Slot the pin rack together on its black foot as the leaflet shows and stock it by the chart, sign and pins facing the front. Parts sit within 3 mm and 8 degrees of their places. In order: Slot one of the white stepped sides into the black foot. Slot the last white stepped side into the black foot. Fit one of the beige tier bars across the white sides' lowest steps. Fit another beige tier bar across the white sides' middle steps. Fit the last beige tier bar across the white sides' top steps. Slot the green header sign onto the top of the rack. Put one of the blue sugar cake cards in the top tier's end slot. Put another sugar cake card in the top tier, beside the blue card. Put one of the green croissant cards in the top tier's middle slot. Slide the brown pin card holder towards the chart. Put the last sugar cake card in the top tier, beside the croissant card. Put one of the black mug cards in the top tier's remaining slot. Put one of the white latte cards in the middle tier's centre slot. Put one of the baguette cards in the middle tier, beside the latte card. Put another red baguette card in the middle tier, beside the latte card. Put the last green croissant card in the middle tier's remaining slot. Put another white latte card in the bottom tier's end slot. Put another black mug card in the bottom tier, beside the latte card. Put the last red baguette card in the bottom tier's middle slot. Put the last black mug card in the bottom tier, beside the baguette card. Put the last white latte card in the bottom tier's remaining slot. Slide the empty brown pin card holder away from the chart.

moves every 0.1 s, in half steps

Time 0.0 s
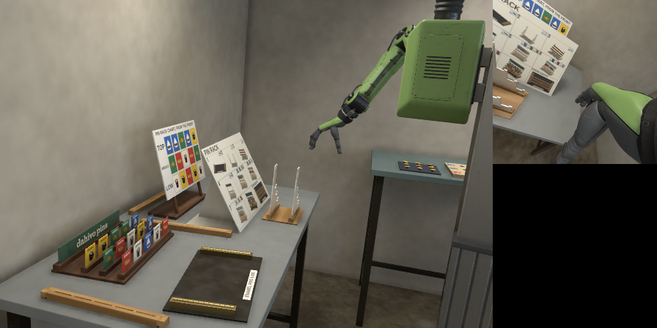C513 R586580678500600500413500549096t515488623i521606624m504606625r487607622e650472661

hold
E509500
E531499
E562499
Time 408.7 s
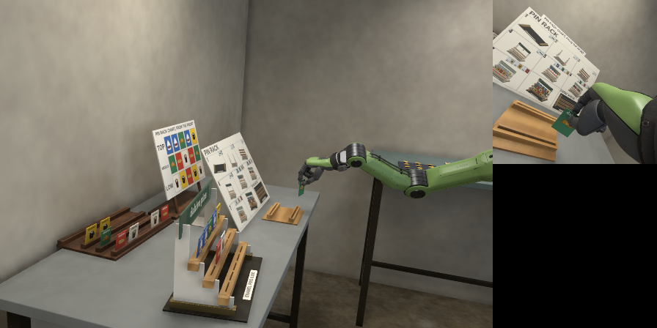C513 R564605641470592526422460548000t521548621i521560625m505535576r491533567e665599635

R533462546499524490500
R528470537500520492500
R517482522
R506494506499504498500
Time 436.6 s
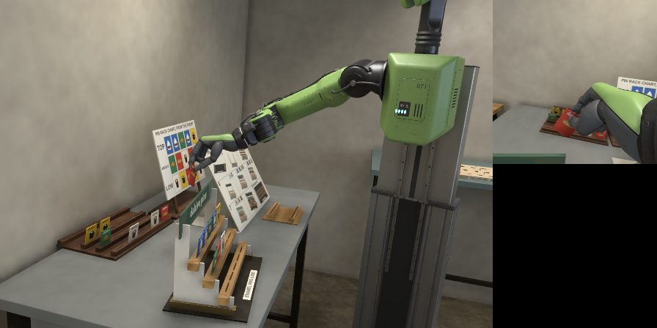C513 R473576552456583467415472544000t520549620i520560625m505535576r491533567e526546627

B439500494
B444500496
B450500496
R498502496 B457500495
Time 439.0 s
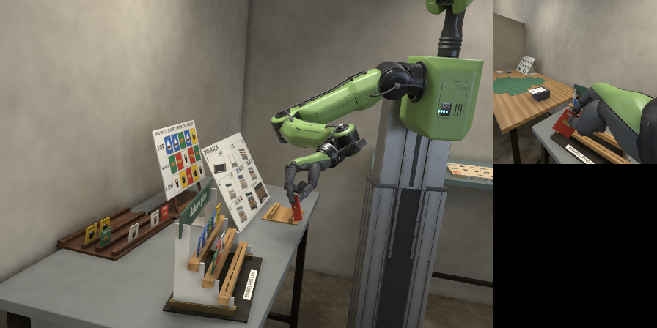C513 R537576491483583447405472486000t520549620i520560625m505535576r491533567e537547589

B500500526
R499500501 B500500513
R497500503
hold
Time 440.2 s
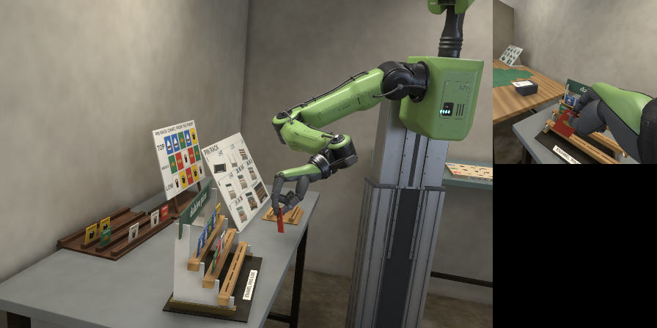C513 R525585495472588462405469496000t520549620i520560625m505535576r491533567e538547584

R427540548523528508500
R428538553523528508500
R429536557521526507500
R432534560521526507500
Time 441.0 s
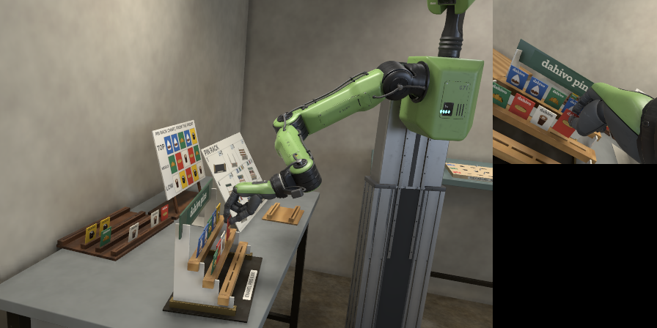C513 R498601517458591499410459517000t520549620i520560625m505535576r491533567e539549586

R492504506
hold
hold
R501498501
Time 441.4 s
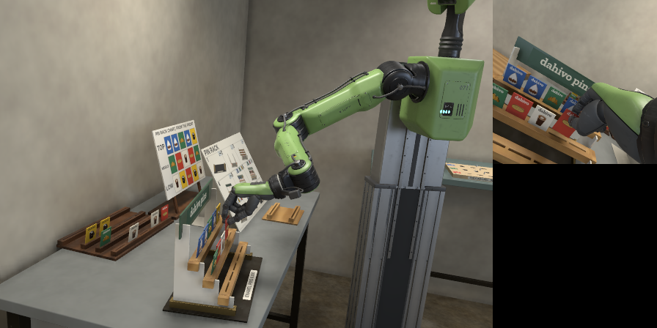C513 R498601517458591499411459517000t520549620i520560625m505535576r491533567e539549586

hold
R500502500
R500510497500500497500
R500514497
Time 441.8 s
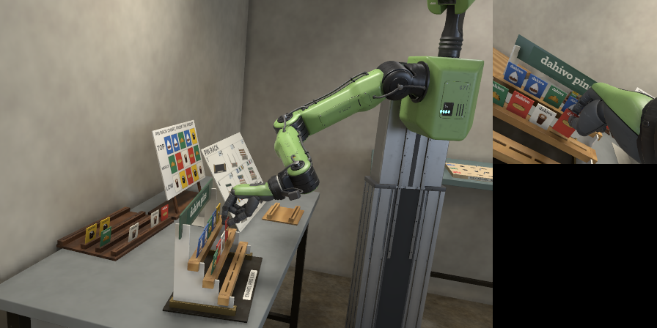C513 R498603517459591499410460517000t520549620i520560625m505535576r491533567e539549586

R500510500499498499500
R500506500
R500504500499500499500
R501504501
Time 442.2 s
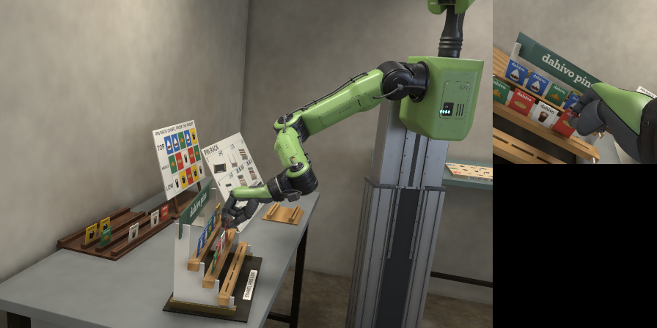C513 R497604517460592498410461517000t520549620i520560625m505535576r491533567e540550586

R501502504500500500500
R501502504
R500504503
R500506500499500499500
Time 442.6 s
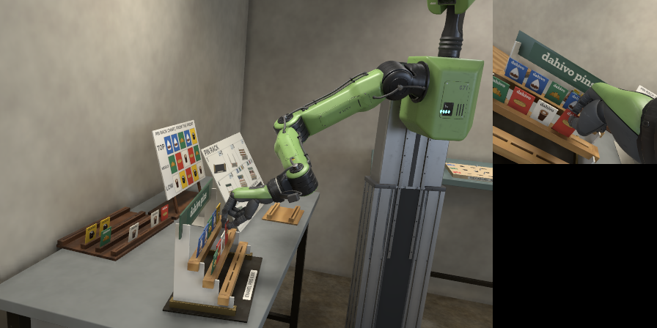C513 R497605518460592497410461517000t520549620i520560625m505535576r491533567e540550587

R500508497500500497500
R500508497
R501506499
hold
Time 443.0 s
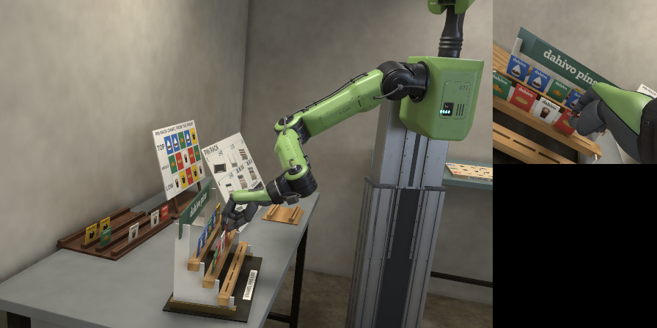C513 R498606518461592498409462517000t520549620i520560625m505535576r491533567e540551586

hold
hold
Rt502490504i500508500
Rt503484506i499508500
R500500500t504480506
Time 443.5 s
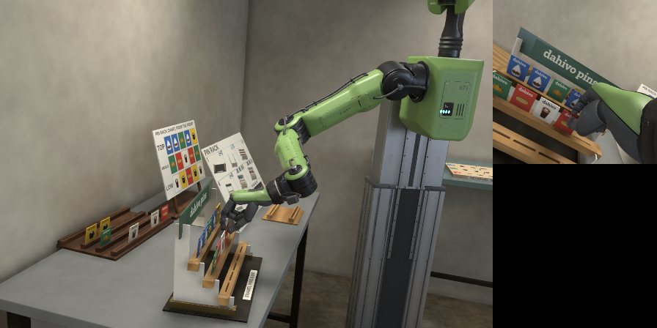C513 R498606518461592497409462517000t522540624i520566625m505535576r491533567e540551586

Rt500495501i500504500
R500500500500500500500t497505499i501501500
Rt497509498i501499500
Rt498506499
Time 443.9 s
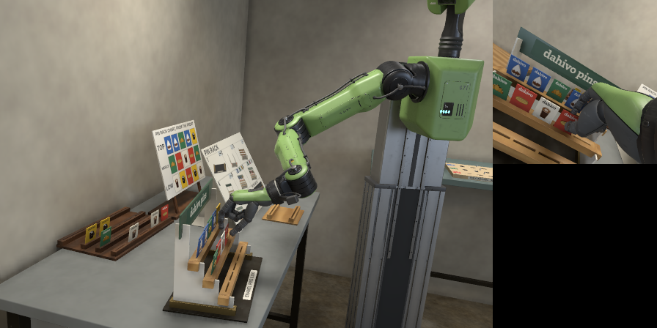C513 R497606518461592497409462517000t521538625i521568625m505535576r491533567e540551586

hold
hold
hold
R503488500500500503500
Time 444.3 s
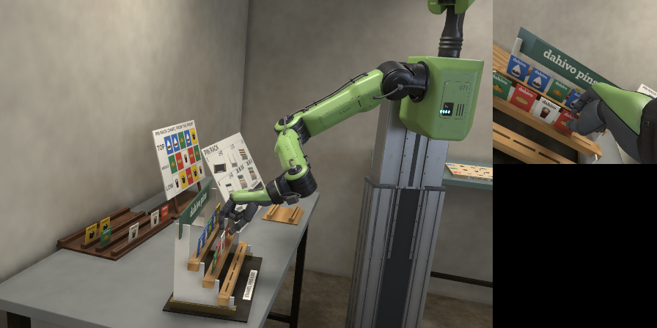C513 R498606518461592497409462517000t520540624i521567625m505535576r491533567e540551586

R504476499501500504500
R504470499503502506500
R504466496503502506500
R508450486501500507500
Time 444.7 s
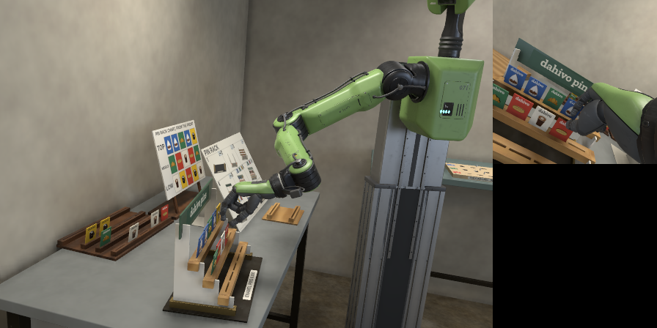C513 R498599517457590499411458517000t520540624i521567625m505535576r491533567e539549586

R514436477501498507500
R520428474501498507500
R520426477501498507500
R521426482501498507500
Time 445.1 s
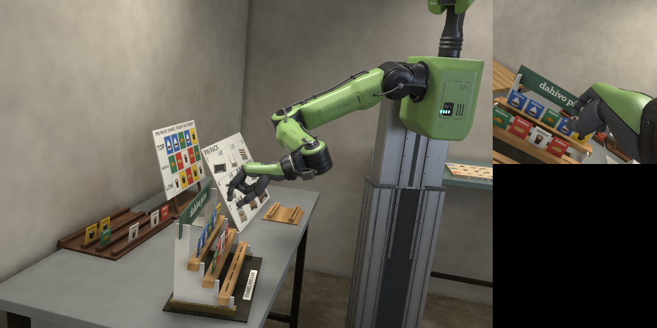C513 R502583511452588499413453515000t520540624i521567625m505535576r491533567e537545582

R521428484500498508500
R518438490500500506500
R514450494500500506500
R508470497
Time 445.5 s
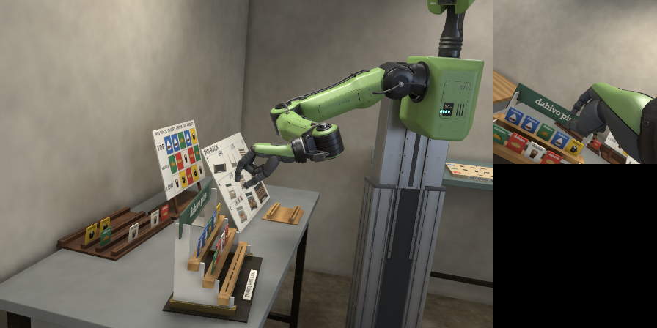C513 R506571509448585499415449515000t520540624i521567625m505535576r491533567e535540579

hold
hold
hold
B504500497
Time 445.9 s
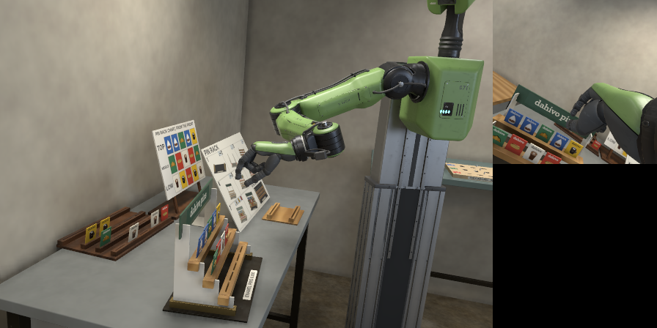C513 R506570509448585499415449515000t520540624i521567625m505535576r491533567e535540579

B516500485
B532499470
R498504493 B544498458
B549498455
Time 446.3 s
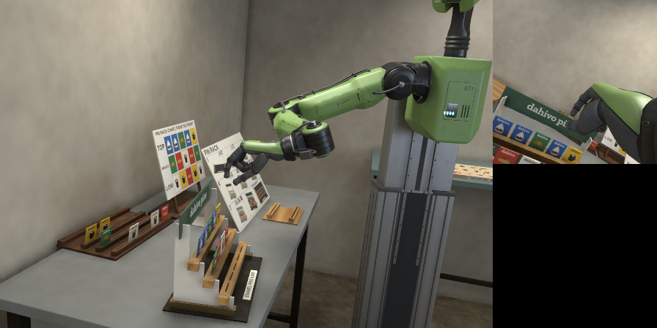C513 R497570510448585504417449523000t520540624i521567625m505535576r491533567e533540576

B545498459
B534499469
B518500484
R504496508 B507500495
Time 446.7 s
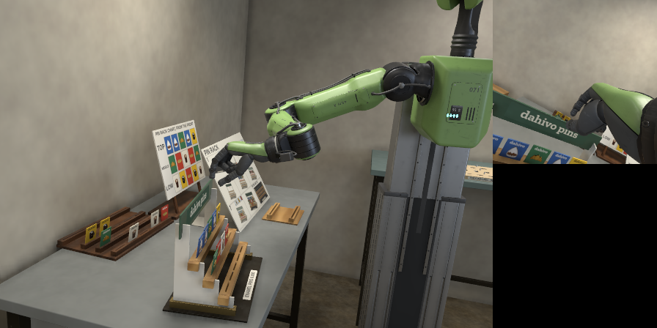C513 R490571509449585508419449529000t520540624i521567625m505535576r491533567e531540573

B508500495
R502498501500500500500 B517500490
B526499484
B534499479
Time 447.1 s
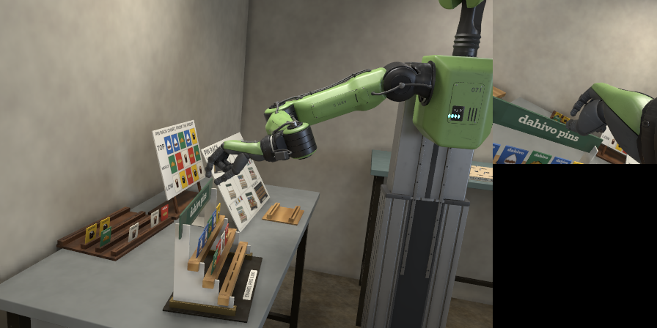C513 R487570508449585510420449532000t520540624i521567625m505535576r491533567e530540570

B542499476
B549499472
B555498467
B559498464
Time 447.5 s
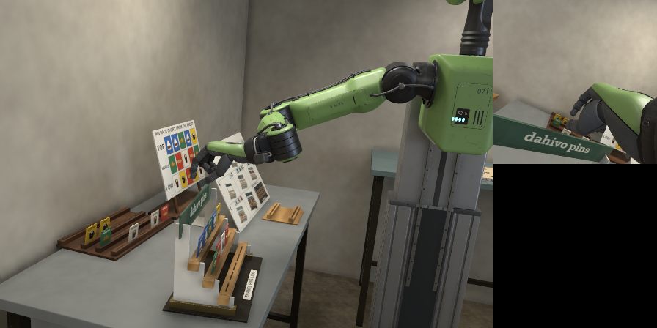C513 R477570502450585514424449539000t520540624i521567625m505535576r491533567e526540560

R498502499 B564498462
B567497460
B569497458
B570497459
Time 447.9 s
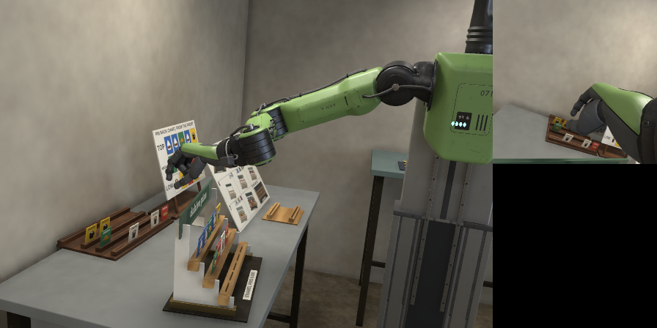C513 R464571495452585521429449548000t520540624i521567625m505535576r491533567e520540548

B570497460
B569497460
B567497461
B564498462
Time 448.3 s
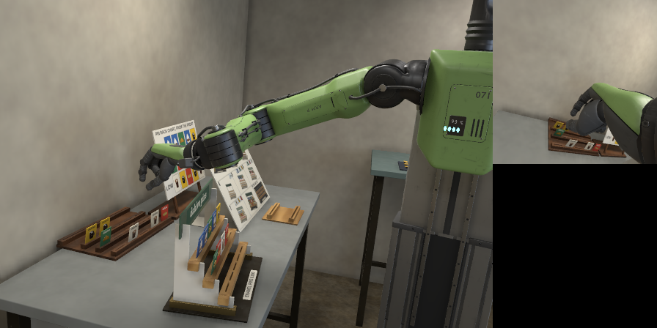C513 R449571490455585527436449557000t520540624i521567625m505535576r491533567e511540535

B560498465
B555498467
B549498471
R502498502 B542499476
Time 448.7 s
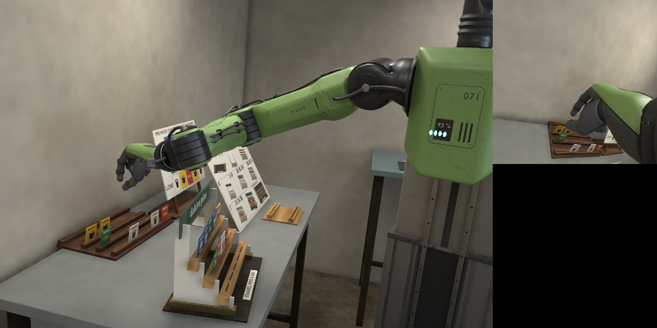C513 R437571487458585531442449563000t520540624i521567625m505535576r491533567e503540526

B535499480
B527499484
B519499489
B510499495
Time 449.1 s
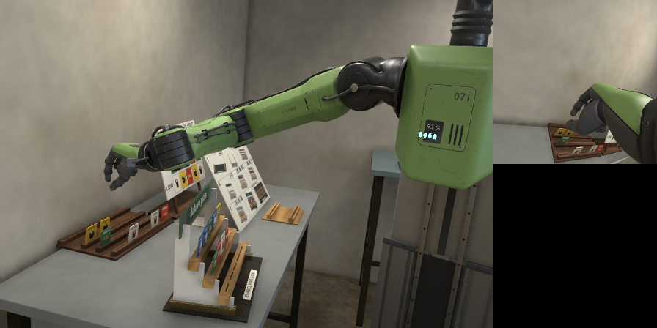C513 R431571486459585533444449565000t520540624i521567625m505535576r491533567e499540521

hold
hold
R502498500
hold
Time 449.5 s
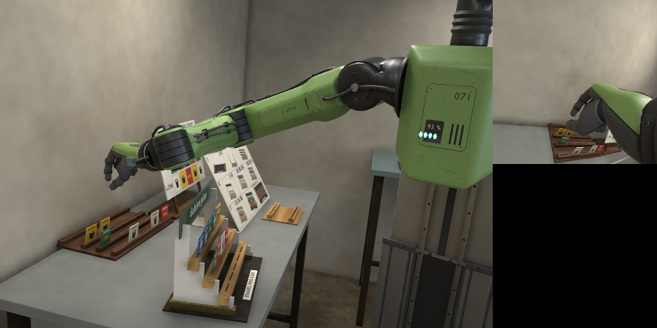C513 R432570486459585532444449565000t520540624i521567625m505535576r491533567e498540520

hold
hold
hold
R488520517504496498500 B500500500
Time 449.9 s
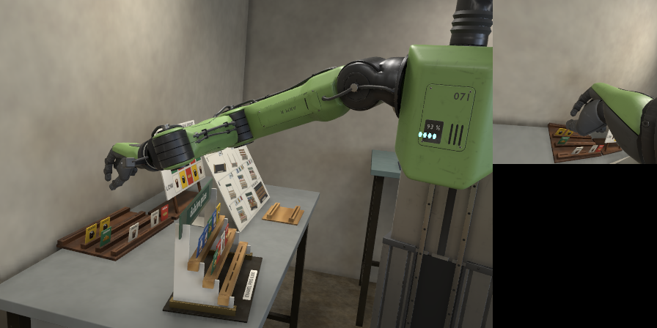C513 R431571486459585532444449565000t520540624i521567625m505535576r491533567e498540520

R473542534508492499500
R462556549510490497500
R459564557510488495500
R460568561508486495500
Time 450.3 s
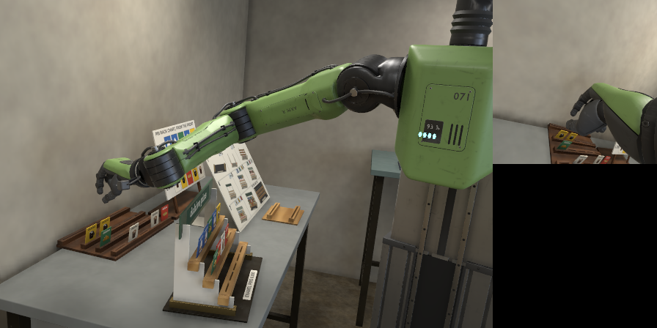C513 R423584498459584536437446556000t520540624i521567625m505535576r491533567e500538525

R462566563507484495500
R466562563505482494500
R470560562501482494500
R473556560499482492500
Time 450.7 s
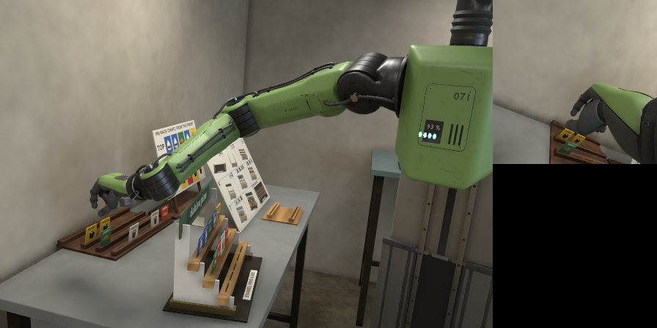C513 R416597511459585533428448546000t520540624i521567625m505535576r491533567e502534529

R477550560497482492500
R481546557495484491500
R485542555495484490500
R487538553493484489500
